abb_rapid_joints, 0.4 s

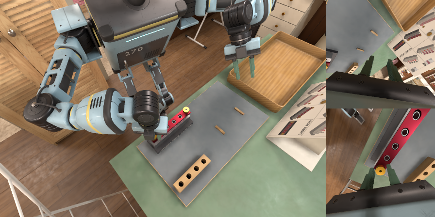R joints 116 34 -79 99 -93 99 -83, 520 -149 114, 0 0 -100, 53 85 0, 34. L joints 126 60 -77 130 -110 90 -159, 504 254 218, 58 1 -81, 60 67 44, 38. Torso joints 361. Base. Camera 761 -201 702, -48 20 -85, 46 89 -5
T_ROB_R: MoveAbsJ [115.7,33.6,-78.8,99.4,-92.5,99.3,-83.1], vmax, fine, tool0;
T_ROB_R: g_MoveTo 34.3;
T_ROB_L: MoveAbsJ [126.0,60.3,-77.1,130.3,-110.1,89.9,-159.5], vmax, fine, tool0;
T_ROB_L: g_MoveTo 38.2;
Set_torso [361.1];
Set_base [0.0,0.0,0.0];

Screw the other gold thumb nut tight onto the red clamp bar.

T_ROB_R: MoveAbsJ [115.5,33.5,-78.6,99.5,-92.7,99.4,-97.8], vmax, fine, tool0;
T_ROB_R: g_MoveTo 3.2;
